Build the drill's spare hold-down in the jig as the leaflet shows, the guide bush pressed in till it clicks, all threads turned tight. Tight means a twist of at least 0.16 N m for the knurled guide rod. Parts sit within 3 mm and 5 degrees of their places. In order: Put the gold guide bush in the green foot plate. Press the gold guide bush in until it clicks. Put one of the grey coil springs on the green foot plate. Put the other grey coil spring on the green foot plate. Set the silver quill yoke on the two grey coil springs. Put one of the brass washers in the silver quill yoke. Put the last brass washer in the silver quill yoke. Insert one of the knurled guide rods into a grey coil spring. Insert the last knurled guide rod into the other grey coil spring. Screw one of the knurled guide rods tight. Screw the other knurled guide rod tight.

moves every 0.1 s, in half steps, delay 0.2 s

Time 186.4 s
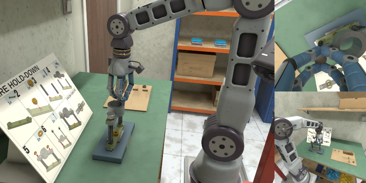C525 R490594443498600502434500425000t519497645i518506645m482505646r482496646e576505411

R499502502500626500500
R500502500500626500500
R500502500500626500500
R502502501501626498500
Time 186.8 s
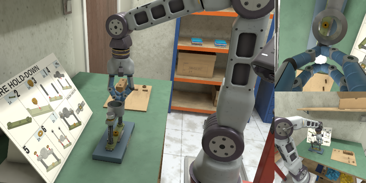C525 R490594443500600502400500503000t519497645i518506645m482505646r482496646e575505411

R502502501501626498500
R501502503502626501500
R499502502502624501500
R499502502500624500500
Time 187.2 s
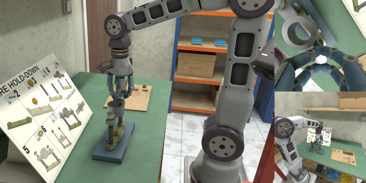C525 R490594443502600501438500578000t519497645i518506645m482505646r482496646e574505411

R502502501501626498500
R502502501501626498500
R502502501501626498500
R501502503500626500500
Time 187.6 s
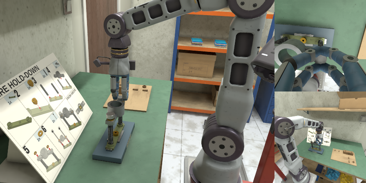C525 R490594443502600500520500598000t519497645i518506645m482505646r482496646e573505412

R502502501502626501500
R502502501502626501500
R502502501500624500500
R501502503500616500500
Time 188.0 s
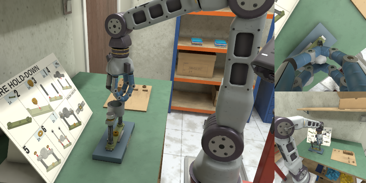C525 R490594443500600498588500548000t519497645i518505645m482505646r482496646e573505412

R502502501500578500500
R502502501
hold
hold
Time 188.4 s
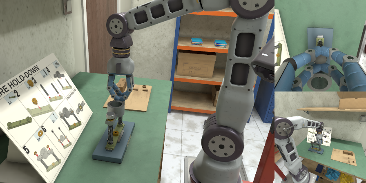C525 R490594443499600498599501484000t519497645i518506645m482505646r482496646e574505411

Rt499528481i500460469m500459468r500540468
Rt499513491i500477486m500477485r500522485
Rt499494500i500502499m500502498r500497498
Rt499487502i500511502m500512501r500487501
Ri500512502
R499500502500500500500t500491501i500511502m500510502r500488502
Rt500495501i500505501m500504501r500491502
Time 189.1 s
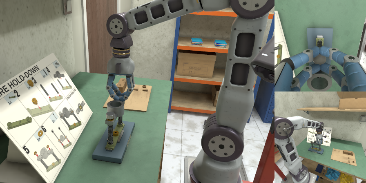C525 R490594443499600498599501484000t519491645i518507645m482508645r482493645e575505411

Rt500497500r500493501
R500492500t500499500
R500476500t500501500r500501500
R500470500500474500500i500499500r500503500
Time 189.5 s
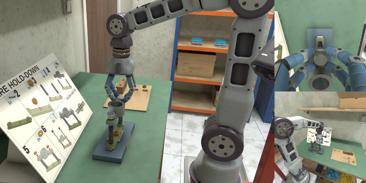C525 R490594444499600498599501483020t518482647i518517647m482517647r482481647e574505411

R500480500500430500500
R500494500500394500500t500501500
R500500500501382503500
R500502500501380503500
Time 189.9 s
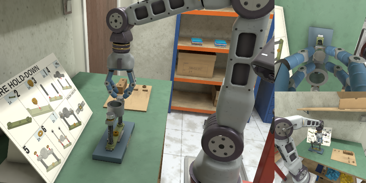C525 R490590444499600498600501504019t518482647i518517647m482517647r482482647e575505411

R500500500501380503500
R500500500501380503500
R500500500501380503500
R500500500499380502500
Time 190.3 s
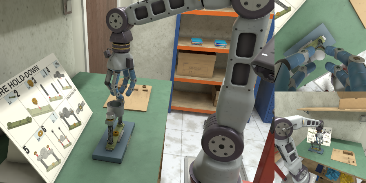C525 R490590443500600498565501576018t518483647i518517647m482517647r482483647e575505411

R500500500500380500500
R500500500500380500500
R500500500501378503500
R500500500501378503500
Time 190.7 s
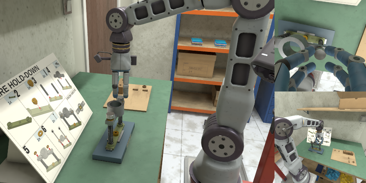C525 R490590444500600498488502599018t518483647i518517647m482517647r482483647e575505411

R500500500501380503500
R500500500500380500500
R500500500500380500500
R500500500500380500500
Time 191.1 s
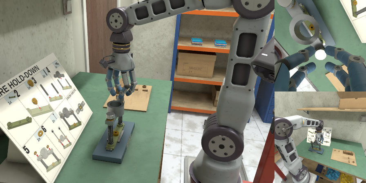C525 R490590443499600499418500557018t518483647i518517647m482517647r482483647e576505411

R500500500500380500500
R500500500500380500500
R500500500500380500500
R500500500499380502500
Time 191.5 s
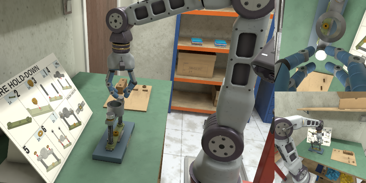C525 R490590444500600499403500477018t518483647i518517647m482517647r482483647e575505411

R500500500499378502500
R500500500500378500500
R500500500502380501500
R500500500500380500500
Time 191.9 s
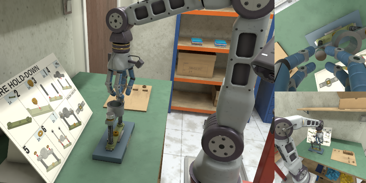C525 R490590444500600499452499413018t518483647i518517647m482517647r482483647e575505411

R500500500500380500500
R498502499500380500500
R500500500500380500500
R500500500500404500500
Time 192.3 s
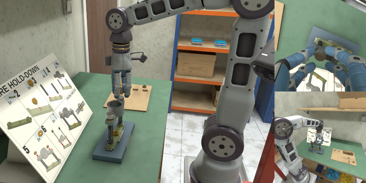C525 R490590444500600500533500405018t518483647i518517647m482517647r482483647e575505411

R500500500500448500500
hold
hold
hold
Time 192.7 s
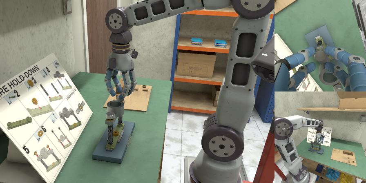C525 R490590443500600500583500444018t518483647i518517647m482517647r482483647e575505411

hold
R498514499500498500500t500501500m500499500r500501500
R498526499500496500500
R498524499
Rt500502500i500497500m500498500r500502500
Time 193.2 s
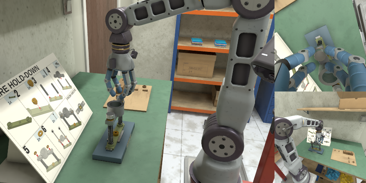C525 R490590443500600500583500444017t518483647i518517647m482517647r482483647e575505411

Rt500506500i500494500m500495500r500505500
Rm500495500r500505500
Rt500506500i500494500m500494500r500506500
Rt500506500i500494500m500494500r500506500
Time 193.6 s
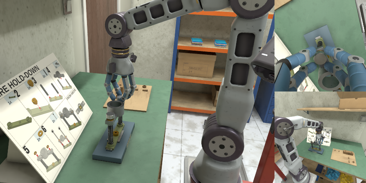C525 R489593443500600500584500445012t518486647i518514647m482515647r482485647e574505411

Rt500506500i500494500m500494500r500506500
Ri500494499m500494499r500506499
Rt500509496i500487494m500488495r500512495
Rt500523487i500468480m500469481r500530481
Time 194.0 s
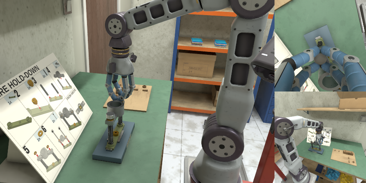C525 R489593443500600500584500445000t518493647i518508648m482509647r482491647e574505411

Rt500528482i500462473m500463474r500537474
R499498502500506500500t499526484i500463475m500465476r500535476
R499498502500546500500r500534477
R500498500500590500500
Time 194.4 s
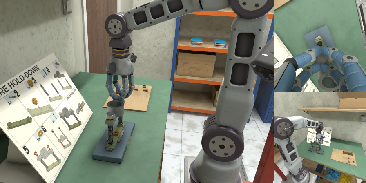C525 R489594443500600500584500445000t519496646i518506647m482505646r482495646e574505411

R500498500502616501500t499527481i500460470m500462471r500537472
R500498500502620501500t499530478i500457465m500459467r500541467
R500498500500620500500t499533475i500454460m500456462r500544463
R500498500500620500500
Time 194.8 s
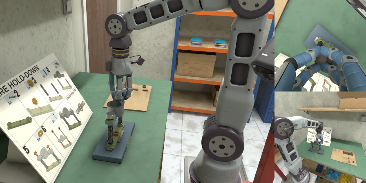C525 R489594443500600500537500407000t519497646i518506647m482505646r482495646e574505411

R499498502500620500500t499532476r500543463
R500498500500622500500
R500498500500622500500
R500498500500622500500
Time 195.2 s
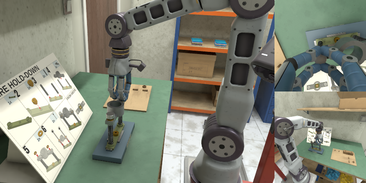C525 R489594443500600500457500410000t519497646i518506647m482505646r482496645e574505411

R500498500500620500500
R500498500500620500500
R500498500501620498500
R500498500501622498500
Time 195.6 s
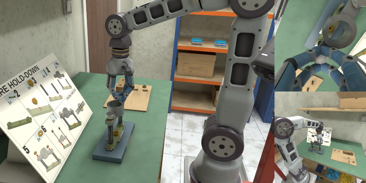C525 R489594443500600500404500472000t519497646i518506647m482505646r482496645e574505411

R500498500502622501500
R500498500502620501500
R500498500502620501500
R500498500500622500500
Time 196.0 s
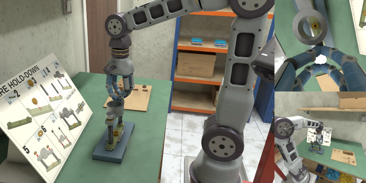C525 R489594443500600500415500553000t519497646i518506647m482505646r482496645e574505411

R500498500500622500500
R500498500500620500500
R500498500500620500500
R500498500502622501500
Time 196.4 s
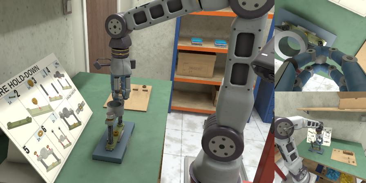C525 R489594443500600500483500598000t519497646i518506646m482505646r482496645e574505411

R500498500502622501500
R500498500500620500500
R500498500500620500500
R500498500500620500500
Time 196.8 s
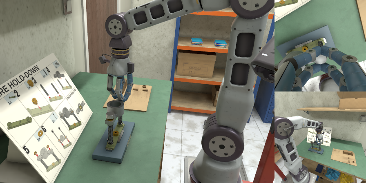C525 R489594443500600500562500579000t519497646i518506647m482505646r482496645e574505411

R500498500500622500500
R500498500500614500500
R500498500501574498500
R500498500501532498500
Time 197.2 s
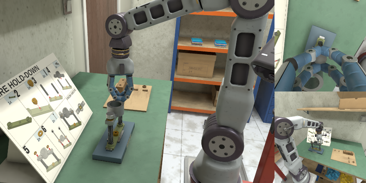C525 R489594443500600500600500507000t519497646i518506647m482505646r482496645e574505411

R500498500500506500500t499530478i500456464m500458466r500541467
Rt499525484i500462473m500464475r500535476
Rt499524485i500464475m500466476r500533477
Rt499521487i500467478m500469480r500530480
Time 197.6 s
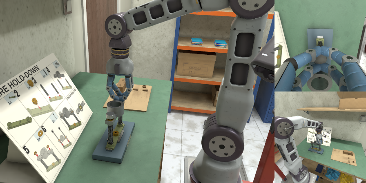C525 R489594443500600500599500484000t519497646i518506647m482505646r482496645e574505411

Rt499508494i500483490m500485491r500515491
Rt499493500i500502498m500504499r500496499
Rt499488501i500510500m500511501r500489501
hold
Rt499491501r500491501
Rt499494500r500494500
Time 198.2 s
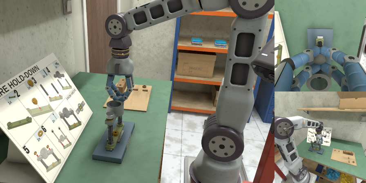C525 R489594443500600500599500485001t519491646i518508645m482508645r482491645e574505411

Rt499495500r500495500
R500494500t499497501
R500484500t500498500i500499499m500499499r500499500
R498482499500476500500t500505499i500492497m500492497r500508498
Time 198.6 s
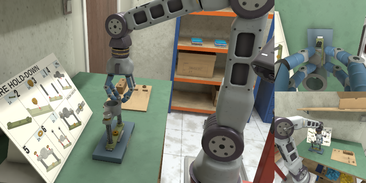C525 R489594443500600500599500484017t519482646i518516647m482516647r482482646e574505411

R498488499500430500500t500511496i500486494m500486494r500516495
R499496502500394500500t500515494i500480491m500480491r500522491
R502500501500382500500t500497501i500506502m500506502r500497501
R500502500500380500500t500493503i500512505m500511504r500491504
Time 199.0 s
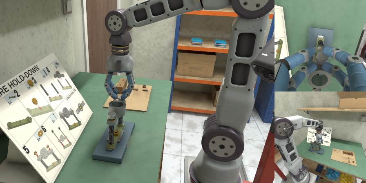C525 R489591443500600500600500505007t519486645i518509644m482509644r482488645e575505411

R500500500498378499500
R500500500498378499500
R500500500500380500500
R500500500500380500500
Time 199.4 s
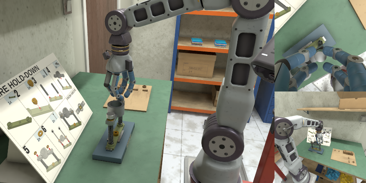C525 R489591443500600500555500583014t518484646i518515646m482515646r482485647e575505411

R500500500500380500500
R500500500498378499500
R500500500498378499500
R500500500498380499500
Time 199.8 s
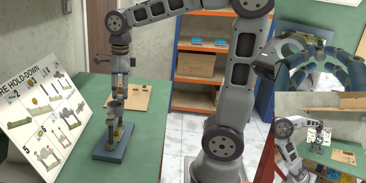C525 R489591443500600501476499597016t518484646i518516646m482516646r482484647e575505411

R500500500499380502500
R500500500499380502500
R500500500500378500500
R500500500500378500500
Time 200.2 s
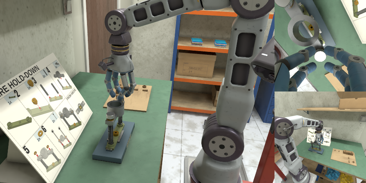C525 R489591443500600500417500556016t518484646i518516646m482516646r482484647e575505411

R500500500498378499500
R500500500498380499500
R500500500500380500500
R500500500500380500500
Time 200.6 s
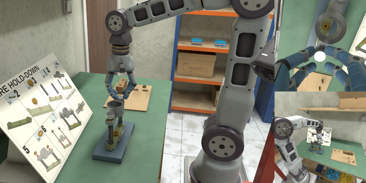C525 R489591443500600500406500465016t518484646i518516646m482516646r482484647e575505411

R500500500500380500500
R500500500500380500500
R500500500500378500500
R500500500500378500500
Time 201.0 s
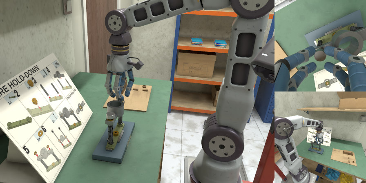C525 R489591443500600500453500412016t518484646i518516646m482516646r482484647e575505411

R500500500500378500500
R500500500500380500500
R500500500500380500500
R500504500500404500500
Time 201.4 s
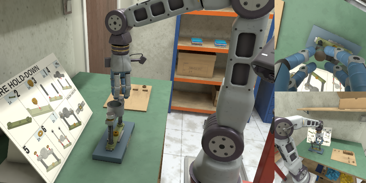C525 R489591443500600500535500406016t518484646i518516646m482516646r482484647e575505411

R500514500500448500500
R500518500
hold
Rt500503500i500497500m500497500r500504500
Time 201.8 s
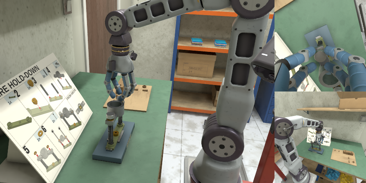C525 R489592443500600500584500446016t518484646i518516646m482516646r482484647e575505411

Rt500504500i500495500m500496500r500505500
Rt500504500m500496500r500506500
Rt500504500i500495500m500496500r500506500
Rt500504500i500495500m500496500r500506500
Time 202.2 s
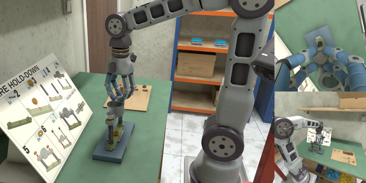C525 R489593443500600500584500446011t518486646i518514647m482514646r482487647e574505411

Rt500504500i500495500m500496500r500506500
Rt500504500i500500499m500496500
Rt500499500i500501499m500495500
Rt500501499i500497499m500499499r500504498
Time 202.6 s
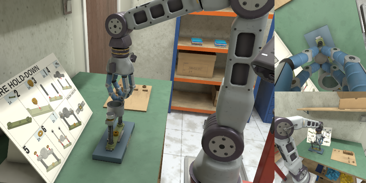C525 R489593443500600500584500446002t518491646i518509647m482510647r482492647e574505411

Rt500514493i500478490m500481490r500522488
Rt500524486i500465479m500468478r500535476
Rt500524486i500465477m500466477r500536475
R500500500500524500500i500466476r500536474
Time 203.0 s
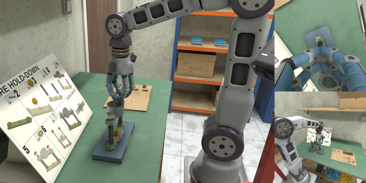C525 R489593443500600500584500446000t519495645i518506646m482507646r482495647e574505411

R500500500500570500500t499522486i500465476m500467477
R500500500500606500500t499523486i500465475m500466476r500537473
R500500500500618500500t499524484i500463472m500464474r500539470
R500500500500620500500t500527481i500459468m500460469r500542465
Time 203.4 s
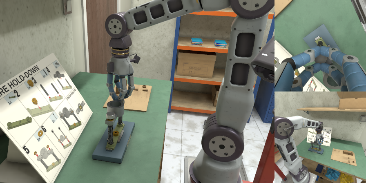C525 R489594443500600500556500417000t519496645i518505645m482506645r482496646e574505411

R500500500500620500500t500529479i500457464m500458465r500544461
R500500500500622500500
R500500500500622500500t499529479
R500500500500622500500
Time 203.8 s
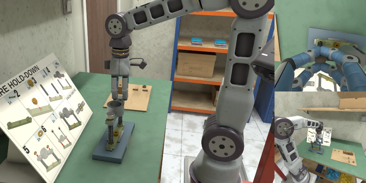C525 R489594443500600500487500401000t519496644i518505645m482505645r482496646e574505411

R500500500500620500500
R500500500500620500500
R500500500500620500500
R500500500500622500500
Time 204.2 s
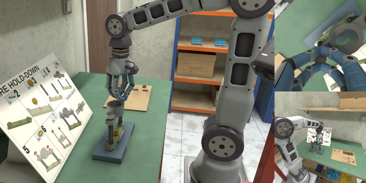C525 R489594443500600500418500443000t519496644i518505645m482505645r482496646e574505411

R500500500503622499500
R500500500503620499500
R500500500500620500500
R500500500500622500500
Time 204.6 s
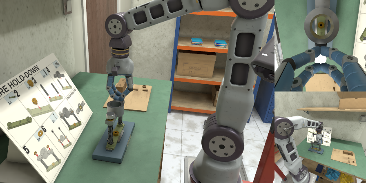C525 R489594443500600500403500524000t519496644i518505645m482505645r482496646e574505411

R500500500500622500500
R500500500502620501500
R500500500502620501500
R500500500500620500500
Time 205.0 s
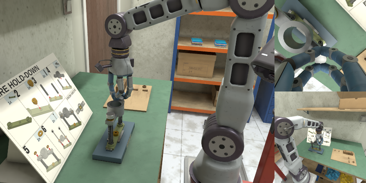C525 R489594443500600500453500588000t519496644i518505645m482505645r482496646e574505411

R500500500500622500500
R500500500500622500500
R500500500501620498500
R500500500501620498500
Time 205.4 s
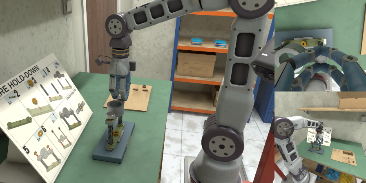C525 R489594443500600500534500594000t519496644i518505645m482505645r482496646e574505411

R500500500502622501500
R500500500502622501500
R500500500500620500500
R499500502500596500500
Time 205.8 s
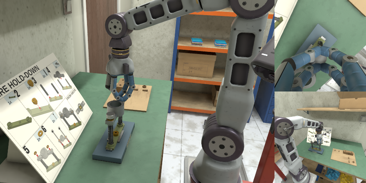C525 R489594443500600500593500538000t519496644i518505645m482505645r482496646e574505411

R500500500500552500500
hold
Rt499527482i500459468m500461469r500542465
Rt499525484i500462471m500463473r500539469
